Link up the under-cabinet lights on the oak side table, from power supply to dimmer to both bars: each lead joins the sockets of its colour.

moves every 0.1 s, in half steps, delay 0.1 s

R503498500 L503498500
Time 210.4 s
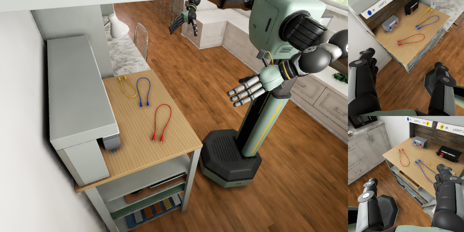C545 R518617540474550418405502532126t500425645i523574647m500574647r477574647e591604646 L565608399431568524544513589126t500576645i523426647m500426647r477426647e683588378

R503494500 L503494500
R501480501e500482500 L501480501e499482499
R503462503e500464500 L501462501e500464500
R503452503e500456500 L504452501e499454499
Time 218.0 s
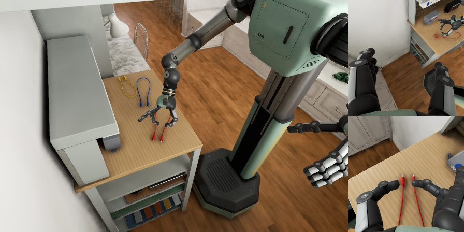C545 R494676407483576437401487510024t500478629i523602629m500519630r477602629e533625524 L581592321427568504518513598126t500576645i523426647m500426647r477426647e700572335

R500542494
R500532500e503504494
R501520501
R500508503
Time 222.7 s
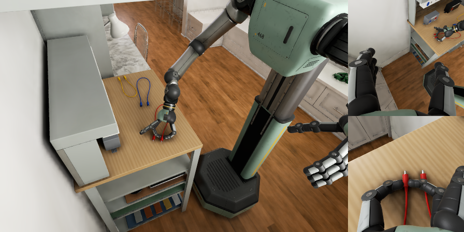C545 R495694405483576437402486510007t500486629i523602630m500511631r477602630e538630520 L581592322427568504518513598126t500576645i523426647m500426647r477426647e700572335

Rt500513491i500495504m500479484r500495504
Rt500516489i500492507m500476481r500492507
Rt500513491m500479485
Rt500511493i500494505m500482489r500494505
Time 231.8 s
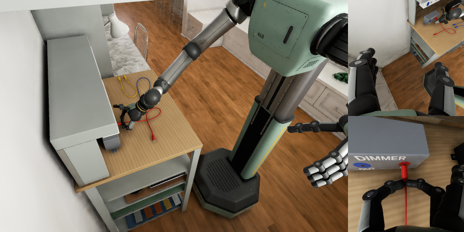C545 R443689423433574496464472589001t500489629i523596635m500507631r477596635e529626500 L581592322427568504518513598126t500576645i523426647m500426647r477426647e700572335

R492496500t500512492i500493504m500479486r500493504e492492494
R487496498t500514490i500493504m500477483r500493504
R484496496t500515489i500493504m500474480r500493504
R484496496t500517487i500493504m500472477r500493504
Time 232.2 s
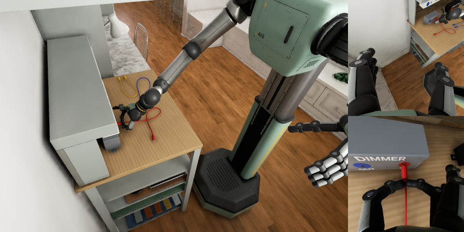C545 R443689422433574496464472589001t500489629i523587640m500507631r477587640e528625499 L582592322427568504518513598126t500576645i523426647m500426647r477426647e700572335

R484496496t500519486i500494503m500470475r500494503
R483496494
R480496494i500497501r500497501
Rt500518486i500497501r500497501
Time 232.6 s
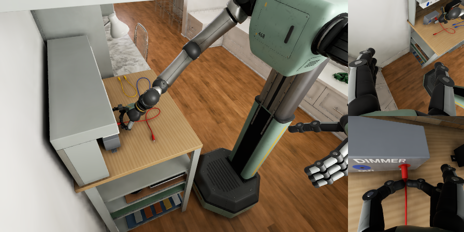C545 R442689422433574496464472589001t500489629i523580644m500508631r477580644e528625498 L582592322427568504518513598126t500576645i523426647m500426647r477426647e700572334

hold
hold
R486496497
R490494498
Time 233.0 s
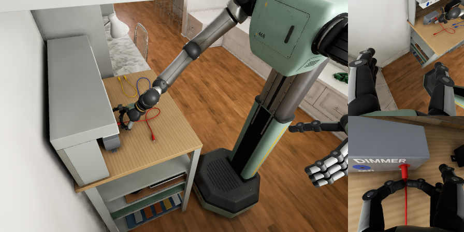C545 R442689422433574496464472589001t500489629i523577645m500508631r477578645e528625498 L582592322427568504518513598126t500576645i523426647m500426647r477426647e700572334

R494494500
R499494501
R503496503
R503496503
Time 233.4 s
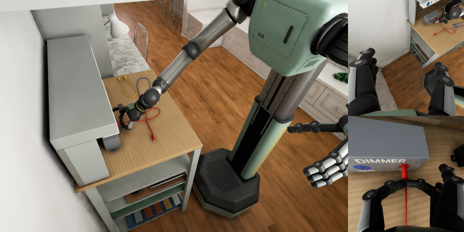C545 R442689422433574496464472589001t500489629i523577645m500507631r477577645e528625499 L581592321427568504518513598126t500576645i523426647m500426647r477426647e700572334

R503496503t500519485m500470473
Rt500518487m500471476
Rt500519485m500469473
Rt500517488i500499501m500473478r500499501
Rt500515489i500498501m500476481r500498501
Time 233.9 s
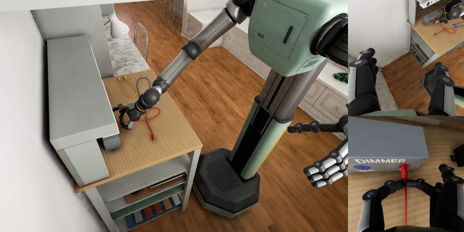C545 R442689422433574496464472589000t500489630i523577645m500507632r477577645e528625500 L581592321427568504518513598126t500576645i523426647m500426647r477426647e700572335

Rt500510493i500505498m500484487r500505498
Rt500498498i500514492m500500495r500515492
Rt500491499i500524485m500512498r500518490
Rt500489500m500514499r500514491
Ri500513490m500514501r500512491
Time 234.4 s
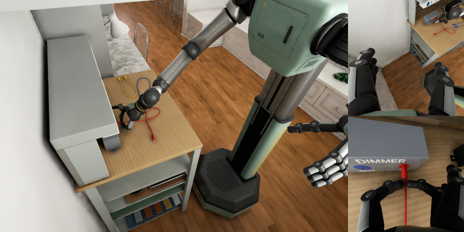C545 R442689422433574496464473589009t500485629i523594636m500511629r477592638e528625500 L581592321427568504518513598126t500576645i523426647m500426647r477426647e700572335

Rt500495500m500506501r500509492
Rr500507494
hold
hold
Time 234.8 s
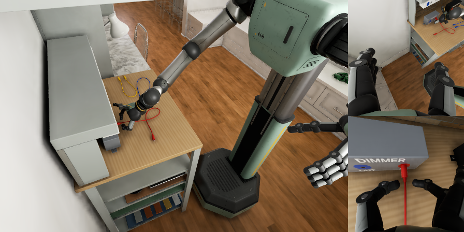C545 R443689422433574496464472589025t500478629i523602629m500521631r477602629e528625500 L581592322427568504518513598126t500576645i523426647m500426647r477426647e700572335

hold
R500498503
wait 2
R504496501
R513482502
R524466505500498500500
R537452509497488500500
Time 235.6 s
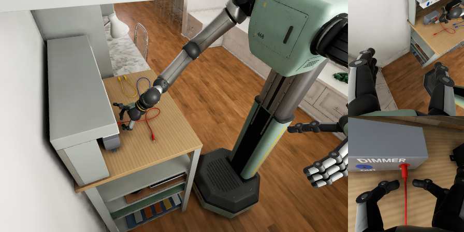C545 R444687422433574496464473589025t500478629i523602629m500520631r477603629e528625501 L581592321427568504518513598126t500576645i523426647m500426647r477426647e700572335

R547446510497478500500e515506561
R551450515499466499500e523508567
R552458516497458497500e532512564
R554470512496454499500
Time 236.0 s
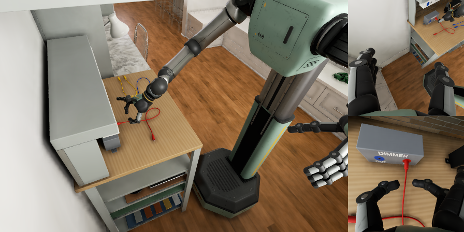C545 R453677424435574484450474583025t500478629i523602629m500520631r477603629e532627513 L582592322427568504518513598126t500576645i523426647m500426647r477426647e700572335

R552478505496452499500
R552484499497450497500
R551492498499452496500
R551498492497454494500
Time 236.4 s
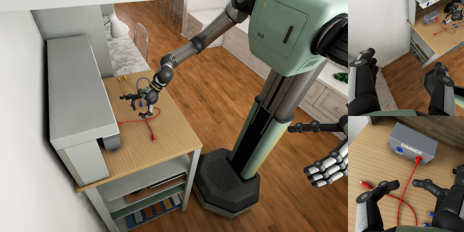C545 R465671424446574460424477560025t500478629i523602629m500520631r477603629e538628525 L582592322427568504518513598126t500576645i523426647m500426647r477426647e700572335

R550500488497452494500e488484520
R547504482499450496500e482482510
R541508476499452496500e479484496
R537512466497452494500
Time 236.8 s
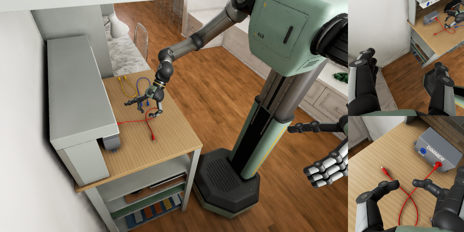C545 R476672421466575444407480530025t500478629i523602629m500520631r477603629e537626529 L581592322427568504518513598126t500576645i523426647m500426647r477426647e700572335

R533516459499452496500
R526526455500454494500
R517536455500456494500
R509544463500462497500
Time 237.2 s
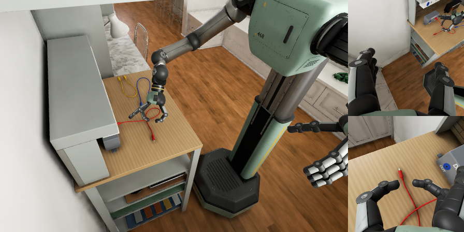C545 R484676412491575435401484495025t500478629i523602629m500520631r477603629e531623521 L581592322427568504518513598126t500576645i523426647m500426647r477426647e700572335

R505548476501472499500
R504542487501484499500
R503530497
R500516503
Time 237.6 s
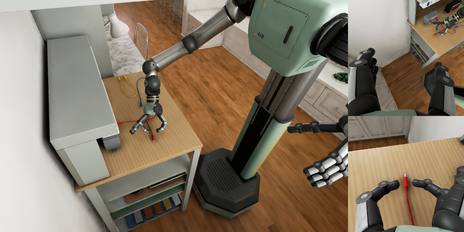C545 R485686406507576435405486473025t500478629i523602629m500520631r477603629e526622510 L581592321427568504518513598126t500576645i523426647m500426647r477426647e700572335

R501506501
R501500501
hold
hold
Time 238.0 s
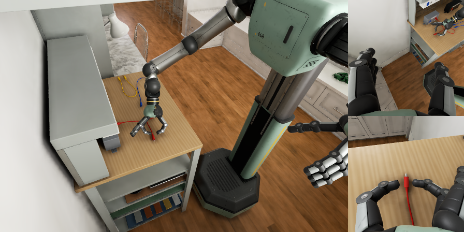C545 R485689405507576435405486473025t500478629i523602629m500520631r477603629e526622509 L582592322427568504518513598126t500576645i523426647m500426647r477426647e700572335

hold
Rt500503500m500498500
R500504503m500498499r500500501
R499508501t500505498i500497503m500493497r500496503
R499508501t500499500i500501500m500499500r500499500
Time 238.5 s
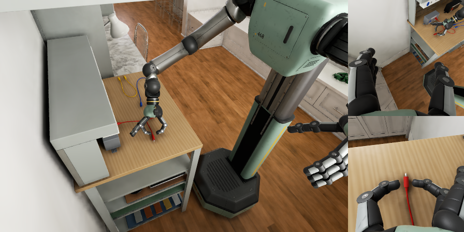C545 R485689406507576435405486473022t500479629i523602629m500519630r477603629e526622509 L582592322427568504518513598126t500576645i523426647m500426647r477426647e700572335

R497508503t500502499i500498502m500495498r500499501
R497510503500502500500t500499501i500501499m500501502r500504496
R500510503t500501500m500498500r500504496
R501510504t500500501i500503497m500502502r500504496
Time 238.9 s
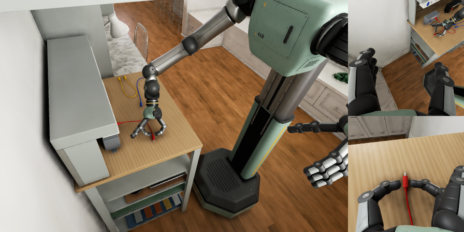C545 R485691405507576435405486474017t500481628i523600632m500515629r477599632e526623508 L581592321427568504518513598126t500576645i523426647m500426647r477426647e700572335

R500510503m500502501r500502498
R501510501
R501508501i500504497m500501500
R503510503r500502498
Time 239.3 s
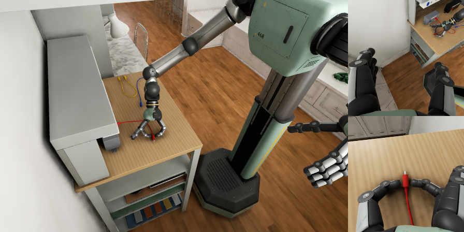C545 R484694405506576435404486474018t500481629i523600632m500517631r477598633e527623507 L582592322427568504518513598126t500576645i523426647m500426647r477426647e700572335

R503510503i500502498
R500498503r500505496
hold
hold
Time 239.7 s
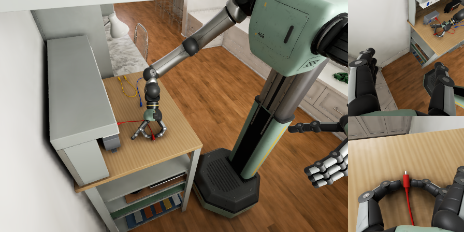C545 R485695405507576435404486474018t500481628i523603629m500517631r477597634e527623507 L582592322427568504518513598126t500576645i523426647m500426647r477426647e700572335

hold
R503498503r500502498
hold
hold
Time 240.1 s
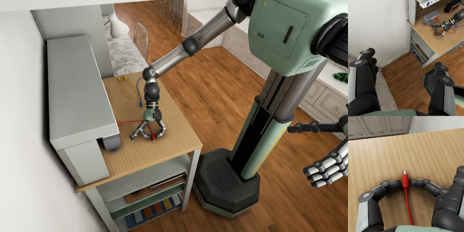C545 R484695405507576435404486474018t500481629i523602629m500517631r477601630e527623507 L581592322427568504518513598126t500576645i523426647m500426647r477426647e700572335

R500502503r500502498
Rr500503497
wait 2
Rt500503500m500497500r500502498
Rt500505500m500495500
Rm500495500
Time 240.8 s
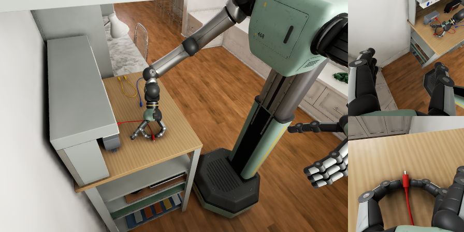C545 R484695405507576435404486474016t500482629i523602629m500516631r477600631e527623507 L582592322427568504518513598126t500576645i523426647m500426647r477426647e700572335

Rm500495500
Rt500503501m500495500
Rm500499500
Rt500504497i500498502m500491494r500501499
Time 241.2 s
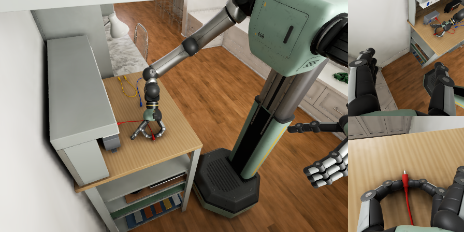C545 R484695405507576435404486474008t500486629i523602629m500511631r477600632e527623507 L582592322427568504518513598126t500576645i523426647m500426647r477426647e700572335

Rt500510492i500494505m500480486r500499501
Rt500514489m500476481r500496504
Rt500512492i500494505m500479485r500493505
R503500503t500514491i500494505m500476483r500493505
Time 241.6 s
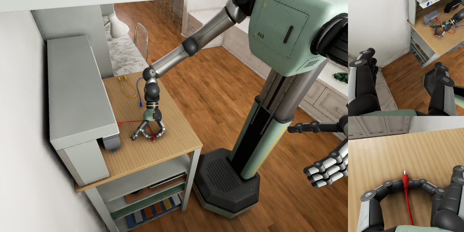C545 R484695405507576435404486474007t500486628i523597634m500511630r477597634e527623507 L581592321427568504518513598126t500576645i523426647m500426647r477426647e700572335

Rt500515489i500494505m500474480r500493505
Rt500516488i500493505m500473478
Rt500518487m500471477r500493504
Rr500493504
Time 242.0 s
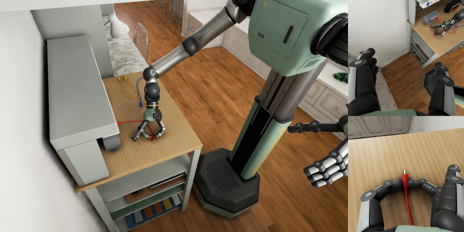C545 R484695405506576435405485474006t500486628i523590639m500511630r477594636e527623507 L582592322427568504518513598126t500576645i523426647m500426647r477426647e700572335

Ri500510493r500510491
Rr500513489
Ri500511491r500513489
Ri500508493r500504497
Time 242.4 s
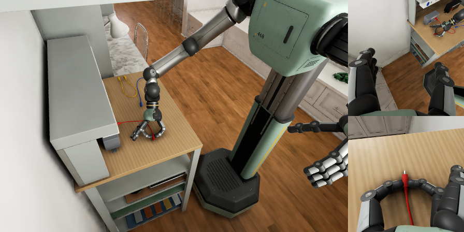C545 R484695405506576435405485474006t500486629i523597634m500511631r477602629e527623507 L582592322427568504518513598126t500576645i523426647m500426647r477426647e700572335

hold
hold
hold
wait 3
R501480504
